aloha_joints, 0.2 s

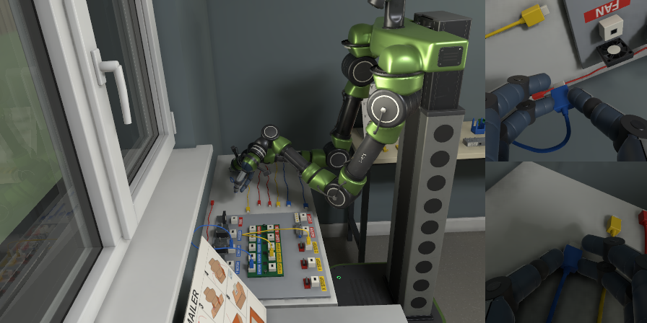R joints -3 7 96 147 60 -43, 597 -369 16, 12 -85 -51, -89 -32 33, 13, tips 0 -11 145, 12 23 147, -12 16 145. L joints -39 18 102 116 101 89, 577 12 107, 49 11 -86, 34 89 30, 12, tips 0 10 145, 12 -23 147, -12 -17 146. Torso joints 491. Base. Camera 452 1363 877, 7 -90 -44, -100 -3 -8
[-0.686, 0.315, 1.789, 2.017, 1.767, 1.545, 0.10, 0.000, 0.010, 0.145, 0.012, -0.023, 0.147, -0.012, -0.017, 0.146, -0.048, 0.124, 1.669, 2.558, 1.052, -0.744, 0.10, 0.000, -0.011, 0.145, 0.012, 0.023, 0.147, -0.012, 0.016, 0.145, 0.491, 0.000, 0.000, 0.000]

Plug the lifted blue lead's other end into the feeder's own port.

[-0.683, 0.313, 1.800, 2.020, 1.767, 1.541, 0.00, 0.000, -0.006, 0.137, 0.012, -0.023, 0.146, -0.012, 0.006, 0.135, -0.071, 0.136, 1.731, 2.545, 1.118, -0.641, 0.00, 0.000, 0.006, 0.137, 0.012, 0.023, 0.147, -0.012, -0.007, 0.134, 0.491, 0.000, 0.000, 0.000]
